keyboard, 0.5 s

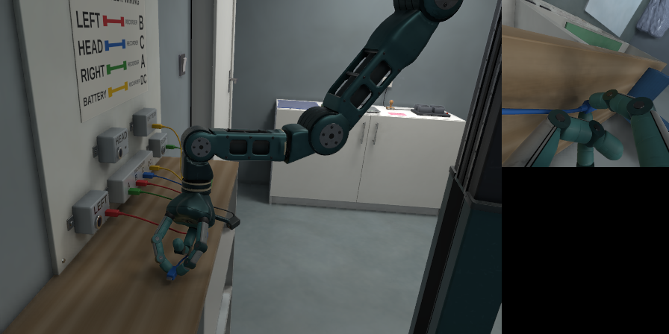R -116 429 595, -15 68 -71, -15 -73 -67, 22, tips 0 29 104, 12 7 149, -12 7 148. Base. Camera 455, 2 35 94, 100 -6 0

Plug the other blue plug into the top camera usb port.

> d1 r8 x15
